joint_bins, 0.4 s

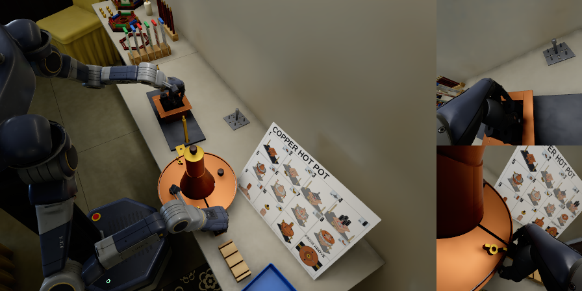R joints 104 45 -104 105 39 -53 8, 426 -353 828, 2 0 -100, 100 0 2, 37, tips 15 11 124, 15 83 126, 7 43 74, -10 40 66, -22 39 60. L joints 49 42 -81 105 8 -95 68, 496 210 892, 1 1 -100, -87 -50 -1, 13, tips 15 -28 124, 15 -67 125, 7 -44 72, -10 -40 64, -22 -40 58. Torso joints 600. Base. Camera 287 -706 1741, 25 57 -79, 91 -41 -1

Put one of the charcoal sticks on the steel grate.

128 128 128 128 128 128 128 97 128 128 128 128 128 128 128 128 128 128 128 128 128 128 128 120 136 141 134 136 115 125 0 128 127 128 128 129 128 128 128 126 128 128 125 129 127 126 128 128 128 128
